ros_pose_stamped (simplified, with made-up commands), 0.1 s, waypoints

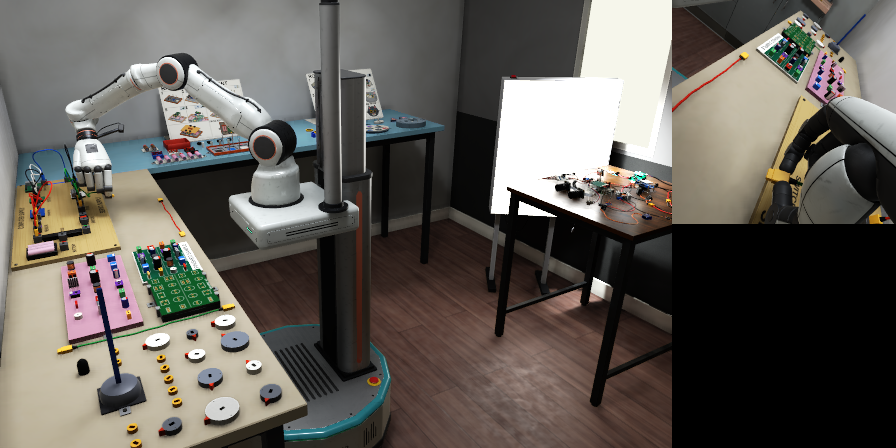R 526 -337 915, 2 4 -100, -2 100 4, 0, tips 25 51 154, 27 81 156, 9 64 89, -14 61 80, -31 59 72. Base. Camera 606 1499 1516, -41 -82 -39, -89 45 -2
pose: {position: {x: 0.5263, y: -0.3366, z: 0.9150}, orientation: {x: -0.009, y: 1.000, z: 0.022, w: 0.012}}
gripper: {position: 0.0005}
thumb: {thumb_x: 0.0248, thumb_y: 0.0509, thumb_z: 0.1537}
index: {index_x: 0.0271, index_y: 0.0813, index_z: 0.1559}
middle: {middle_x: 0.0093, middle_y: 0.0641, middle_z: 0.0894}
ring: {ring_x: -0.0141, ring_y: 0.0608, ring_z: 0.0797}
little: {little_x: -0.0312, little_y: 0.0592, little_z: 0.0722}
base: {forward: 0.0000, left: 0.0000, turn_left: 0.000}

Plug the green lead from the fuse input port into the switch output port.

pose: {position: {x: 0.5479, y: -0.3332, z: 0.9506}, orientation: {x: -0.008, y: 0.982, z: 0.038, w: 0.185}}
gripper: {position: 0.0000}
thumb: {thumb_x: 0.0269, thumb_y: 0.0668, thumb_z: 0.1462}
index: {index_x: 0.0290, index_y: 0.0660, index_z: 0.1473}
middle: {middle_x: 0.0093, middle_y: 0.0636, middle_z: 0.0896}
ring: {ring_x: -0.0143, ring_y: 0.0611, ring_z: 0.0794}
little: {little_x: -0.0304, little_y: 0.0589, little_z: 0.0725}
base: {forward: 0.0000, left: 0.0001, turn_left: 0.000}
